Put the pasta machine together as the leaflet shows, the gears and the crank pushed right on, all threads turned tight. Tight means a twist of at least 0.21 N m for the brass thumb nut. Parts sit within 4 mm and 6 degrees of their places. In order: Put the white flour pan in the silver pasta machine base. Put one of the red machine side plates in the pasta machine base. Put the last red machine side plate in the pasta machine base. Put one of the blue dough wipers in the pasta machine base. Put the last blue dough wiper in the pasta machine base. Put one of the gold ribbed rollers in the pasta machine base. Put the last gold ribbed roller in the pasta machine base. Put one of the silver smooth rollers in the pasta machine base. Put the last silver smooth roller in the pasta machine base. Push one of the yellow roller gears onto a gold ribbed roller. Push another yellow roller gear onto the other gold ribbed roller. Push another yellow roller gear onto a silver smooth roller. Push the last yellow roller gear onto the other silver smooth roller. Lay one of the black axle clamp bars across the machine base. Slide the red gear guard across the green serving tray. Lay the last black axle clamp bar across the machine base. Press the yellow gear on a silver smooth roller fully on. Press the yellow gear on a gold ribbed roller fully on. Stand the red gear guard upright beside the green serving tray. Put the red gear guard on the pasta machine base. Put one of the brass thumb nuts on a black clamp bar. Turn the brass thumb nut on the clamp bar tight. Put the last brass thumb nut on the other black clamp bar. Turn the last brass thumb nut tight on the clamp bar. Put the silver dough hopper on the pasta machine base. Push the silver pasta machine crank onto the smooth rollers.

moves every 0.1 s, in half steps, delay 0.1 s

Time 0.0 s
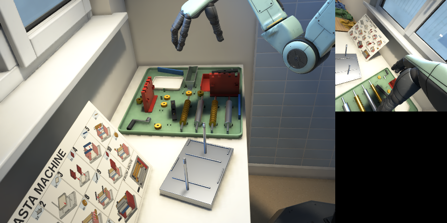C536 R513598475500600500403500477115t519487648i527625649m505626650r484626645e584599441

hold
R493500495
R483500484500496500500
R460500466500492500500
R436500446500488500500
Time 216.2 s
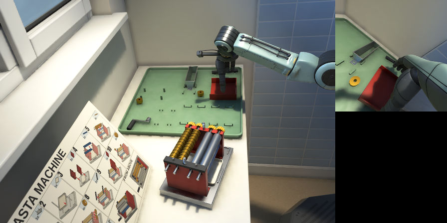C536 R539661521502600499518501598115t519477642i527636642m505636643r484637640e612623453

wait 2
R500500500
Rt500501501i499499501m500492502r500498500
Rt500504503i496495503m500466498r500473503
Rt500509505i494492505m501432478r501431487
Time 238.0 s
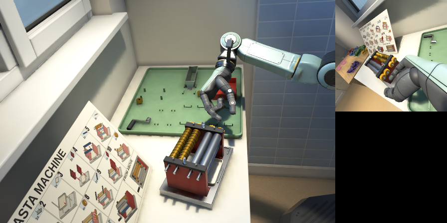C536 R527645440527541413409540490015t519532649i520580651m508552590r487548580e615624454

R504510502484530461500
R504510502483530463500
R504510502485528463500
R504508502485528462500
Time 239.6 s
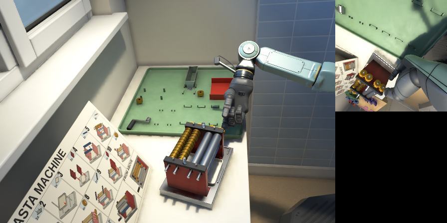C536 R527651438460500409498600501015t519532649i520580651m508552590r487548580e629628446

hold
R499500497500500500500
hold
hold
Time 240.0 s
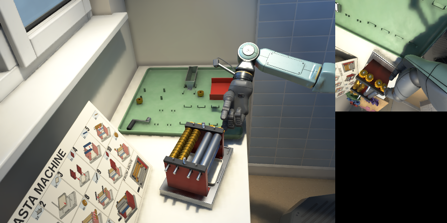C536 R526651436458500409500600500015t519532649i520580651m508552590r487548580e629628446

hold
R497498490
R493498480
R487500469
R485500463
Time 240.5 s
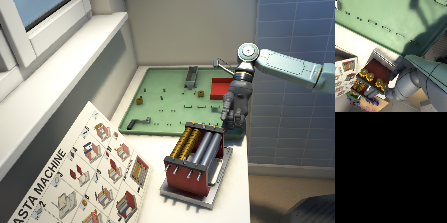C536 R526650433459500409500600500015t519532649i520580651m508552590r487548580e630628445

R490500472
R493500484
hold
hold
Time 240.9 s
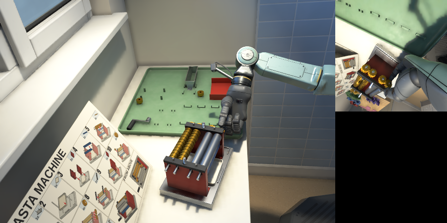C536 R523650427459500409500600500015t519532649i520580651m508552590r487548580e629629444

Rt500503500i500496500
R500498500500498500500i501495499
Rt501509498i502491498m500500498r500500498
R500500500t500502500i500499500m500501500r500501500
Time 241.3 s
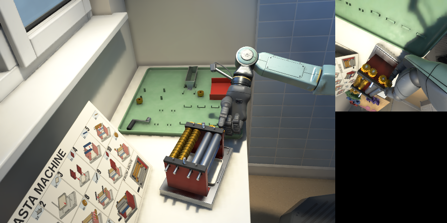C536 R523650427459500409500600500011t519535649i521577650m508552589r487548580e629628444

Ri500498500
Rt500505499i500493498m500500499r500500499
Rt501511497i502488496m500500496r500500496
Rt501509497i502491497
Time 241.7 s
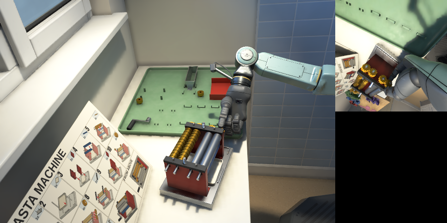C536 R523650427459500409500600500009t519536649i521576650m508553588r487549579e629628444

Rt501506498i501494498m500500496r500500496
R501500503t501507498i501493498m500500496r500500497
R502500505t501510497i501489497m500500496r500500497
Rt501514496i502486496m500500496r500501497
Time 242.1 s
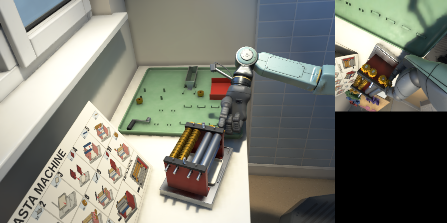C536 R523650427459500409500600500009t520536648i521575650m508553583r487549574e629628444

Rm500500496r500501497
Ri502486496r500501497
Rm500500497r500501497
Rt502514497m500501497
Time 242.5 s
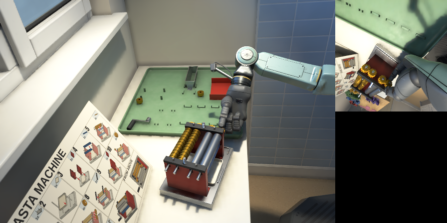C536 R523650428459500409500600500008t519537648i521575650m508553578r487550570e629628444

hold
Rt501510497i501490497r500501499
Rt500503499i500496499m500499501r500501500
Rt500500499i500501500r500500501
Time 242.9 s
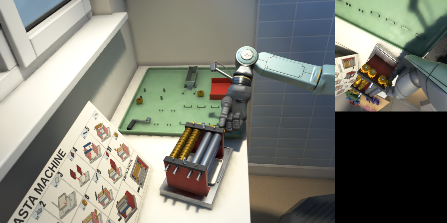C536 R523650428459500409500600500009t519537648i521575650m508554576r487551568e629628444

Rt500499500r500499501
Ri500501500
Rt500499500
Rt500497500i500503500
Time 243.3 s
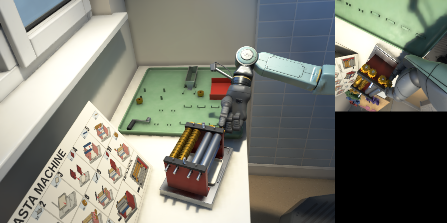C536 R523650428459500409500600500011t519535648i521577650m508553577r487551569e629628444

R502500505
R505500513m500500501
R512498524i499502500m500499506r500499505
R516498535t500499500m500500507r500499506
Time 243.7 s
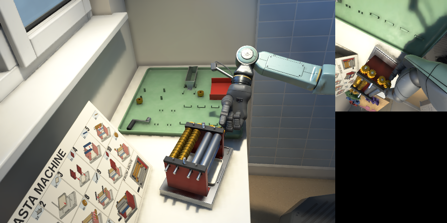C536 R524650430459500409500600500015t519532648i521580650m508553578r487550569e629628444

R516500530t501499500m500500504r500499507
R511500522m500498505r500499506
R504500510t501499501m500499504
R500500504m500499504r500500503
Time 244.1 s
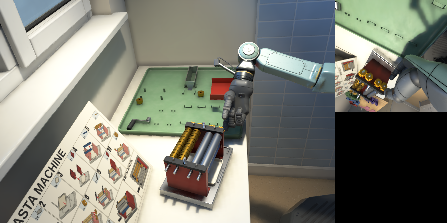C536 R527650436459500409500600500016t519531648i520581650m508551585r487549578e630628445

hold
Rm500501502r500500501
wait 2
R491500505t500501500i500499500m499501501
R481500514
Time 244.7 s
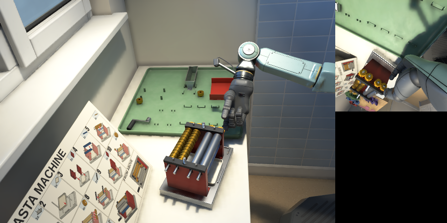C536 R527650436459500409500600500017t520531649i520581650m508552588r487549580e629628446

R465500527m500501501
R449502535
R437500539
R434500535
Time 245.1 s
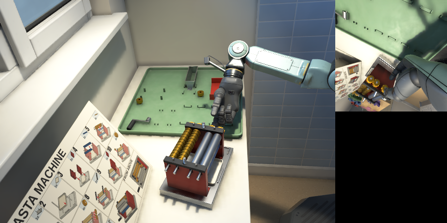C536 R518651442460500409500600500016t520532649i520581650m508553589r487549580e622626450

R446500521
R461500506
R476500495
R489498491
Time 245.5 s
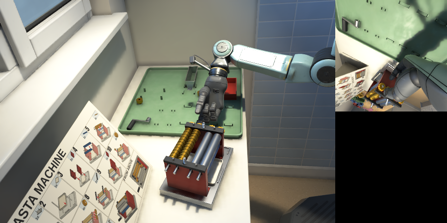C536 R506651446460500408500600500016t520532649i520581650m508553589r487549580e610622456

hold
hold
hold
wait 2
R496500490
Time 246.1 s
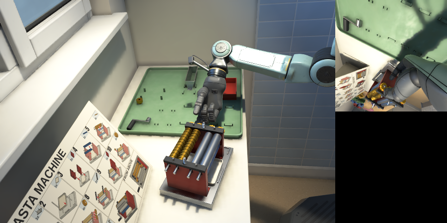C536 R506650445459500409500600500016t520532649i520581650m508553589r487549580e609622456

R491500479
R486502471
R484502465500502500500
R487500473
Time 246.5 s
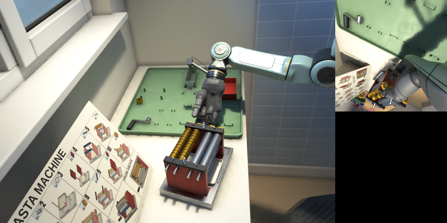C536 R504651441459500409500600500016t520532649i520581650m508553589r487549580e609622454

R495500485
R498500495
hold
hold
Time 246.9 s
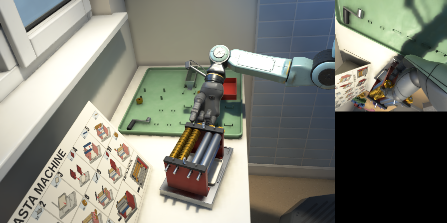C536 R502651437459500409500600500016t520532649i520581650m508553589r487549580e609622453

Rt500503500i500498500
Rt500505500i501495500
Rt500505499i501496499m500500499r500500499
Rt500501500i500499500m499500500r500499500
Rt500502499i500499500r500499500
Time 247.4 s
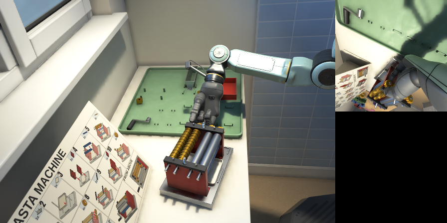C536 R502651437459500409500600500011t520535649i521577650m508553589r487549580e609622453

Rt500508498i500493499m500500499r500500499
Rt501514497i502488497m500500496r500500496
Rt501516496i502486496
Rt501514496m500500496r500500496
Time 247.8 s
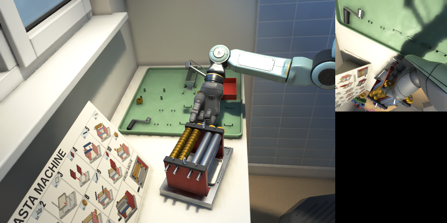C536 R502651437459500409500600500008t520537648i521575650m508553588r487548578e609622453

R501500503t501512497i501489497m500500496r500500497
R503500503t501510498i501492498r500500497
R503500503t501508498i501493498m500500496r500501497
Rt501506499i501495499m500500496r500501497
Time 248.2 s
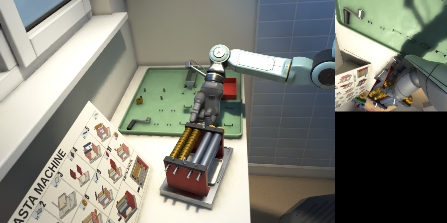C536 R502651437459500409500600500008t519537649i521575650m508553583r487548574e609622453

Rt500505499i500496499
R500500500t500504499i500498499r500502499
Rt500503499m500500502r500501501
Ri500499500m500500503r500500503
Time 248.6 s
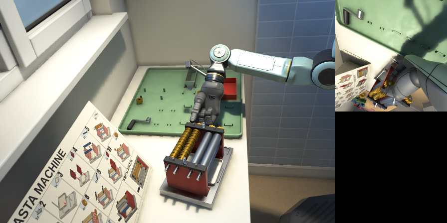C536 R502651437459500409500600500009t520536649i521576650m508553579r487549571e609622453

Rt500502499i500499500r500499502
Rt500501500i500499500m500500499r500500499
Rt500500501i500500499m500500498
Rt500499500m500500498
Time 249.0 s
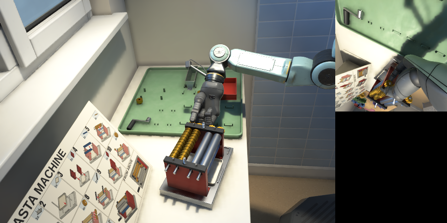C536 R502651437459500409500600500010t519536649i521577650m508553581r487549572e609622453

Ri500501500
Rt500499499i500502500
Rt500497500i499503500
R502500505t500496500i499503500
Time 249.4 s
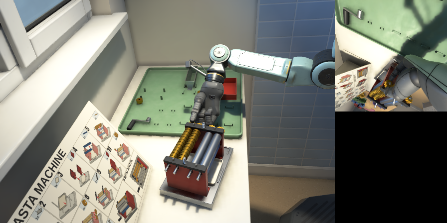C536 R502651437459500409500600500012t519534649i521578650m508553579r487550571e609622453

R505500513t500496500m500500503r500499503
R512500524m500498505r500499506
R516500535t500499500i500501500m500497505r500499506
R513500531m500498504r500500505
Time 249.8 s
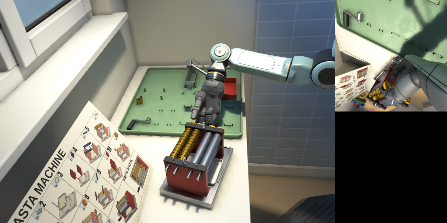C536 R504651440459500409500600500017t519530649i520581650m508552582r487549574e609622454

R509498521m500500503r500500503
R506498511
Rm500501502
Rm500501502r500500501
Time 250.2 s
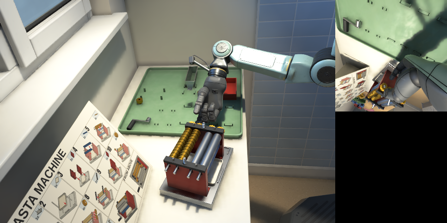C536 R506651446459500409500600500017t519530649i520582650m508550586r487549579e610622456

Rm500501502
Rm500501502
hold
Rm500501501
hold
R499500502t501502500
R502500505
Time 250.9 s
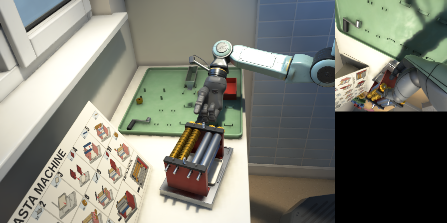C536 R506651446459500409500600500018t519530649i520582650m508552589r487549580e610622456

R504500510t501507499i501495499m500500499r500500498
Rt500501500i500499500m500500501r500499500
R502498501500498500500t500504499i500497500m499500500r500500499
R500498496t499498500i499502501m500500501r500500501
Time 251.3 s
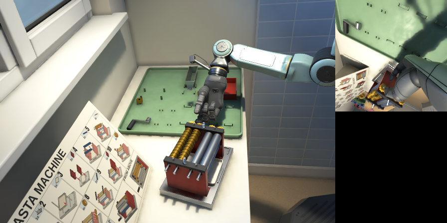C536 R507651447459500409500600500012t520534648i521580649m508552589r487548579e610622456

R497500492i500501500
R497500492i500501500
hold
R500500500
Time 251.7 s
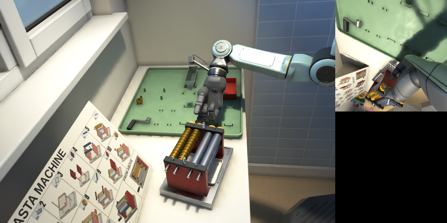C536 R506650446459500409500600500014t519533648i521581650m508552590r487549580e609622456

hold
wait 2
R497500492
R492500482
R487500469
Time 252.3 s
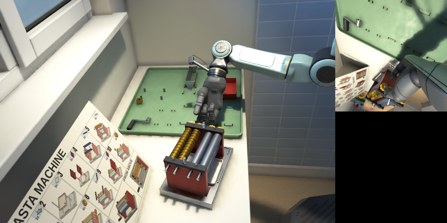C536 R506650445459500409500600500014t519533648i521581650m508552590r487549580e609622456

R483500463
R487500473
R493500484
hold
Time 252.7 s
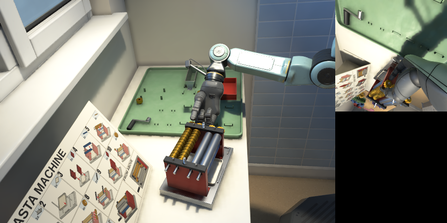C536 R503650438459500409500600500014t519533648i521581650m508552590r487549580e608622454

hold
Rt500501500
Rt500504500i500497500
hold
Ri500496500
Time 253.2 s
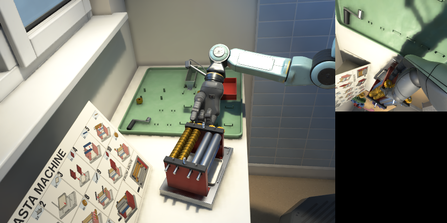C536 R502650438459500409500600500013t519534648i521580650m508552590r487549580e608622453

Rt501500500i500499500
Rt501505499i501495499m500500498r500500498
Rt501511497i501490497m500499496r500500496
Rt501514496i502487496
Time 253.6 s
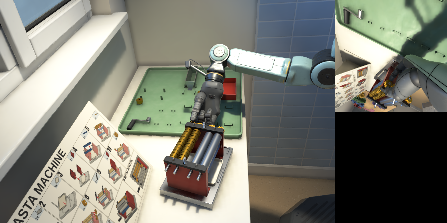C536 R503650438459500409500600500010t520536648i521577650m508552589r487549579e608622453

Rm500500496r500500496
Ri502488497m500500496r500500497
Rm500500496r500500497
Rm500500496r500501497
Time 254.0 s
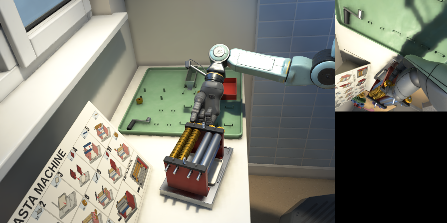C536 R503650438459500409500600500007t520538648i521576649m508552584r487549574e608622453

Rm500500496r500501497
R499500497
R498500495m500501497r500501497
hold
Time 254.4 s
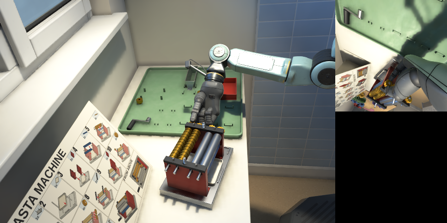C536 R502650438459500409500600500007t520538648i521576650m509552579r487550571e608622453

hold
Rm500501498r499501498
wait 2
Rt501507498i501494498
R500500500498502499500t500501500i500499500m500499501r501499501
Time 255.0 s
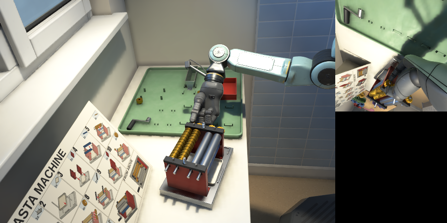C536 R502650437459500409500600500008t520538648i521576650m509554576r486551567e608622453

Rt500499500i500501500
R500500500500500500500
Rt500499500i500501500
Rt500499500i500501500
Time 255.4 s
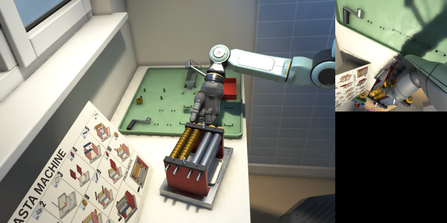C536 R502650437459500409500600500010t520536648i521578650m509553577r487550568e609622453

R502500505t500497500i499503500
R505500513
R512500524i500501500m500500503r500499503
R516500535t500498500i500501500m500500507r500499506
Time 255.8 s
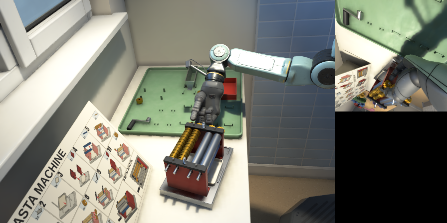C536 R503651439459500409500600500014t519533648i520580650m509553577r487550568e609622454

R513500531m500500507r500499507
R511498522t500498500m500500503r500499507
R506500511i500501500m499500503r500499506
hold
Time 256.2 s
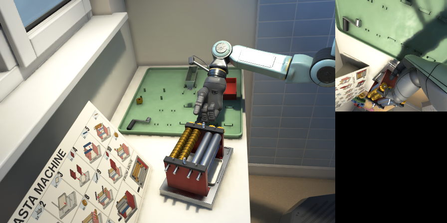C536 R506650445459500409500600500016t519531648i520581650m509552583r487549577e609622456

R499500502
Rm500500503
hold
Rm500500503
Rm500501503
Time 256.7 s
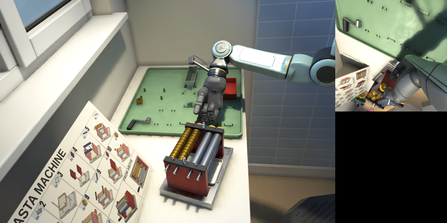C536 R506651445459500409500600500017t519531648i520582650m508552587r487548579e609622456

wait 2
Rt500495502i500506502m500500505
Rt500482503i500520503m499506526
Rt501472502i506533501m498532551
Rt500464498i507531498m498556551
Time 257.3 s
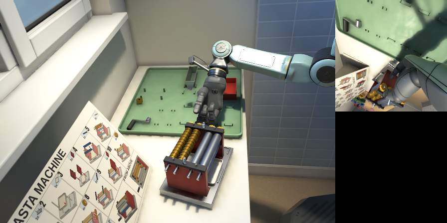C536 R506651445459500409500600500036t519520651i520596653m508554607r487548579e609622456

Rt500472496i507522496m500564532
Ri506512498m503537510
Rm502522501
hold
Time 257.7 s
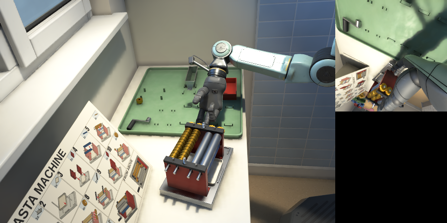C536 R506651445459500409500600500112t519489648i529623649m507617650r487548579e609622456

hold
Rt500502501m501501500
R504498506505496504500t500509502i500497501m500496500
R509498515508492506500t500513502i500493501m500492500
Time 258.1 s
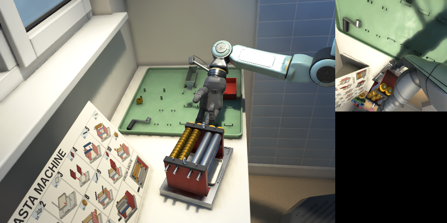C536 R506651445459500409500600500115t519487647i531624650m508626650r487548579e609622456

R516498530516484509500t500514501i500491501m500490500
R521498543525478512500t500510500i500490500m500489500
R526498552531474515500t500508499i500492499m500489500
R529498555534470518500t500508499i500492499m500489499
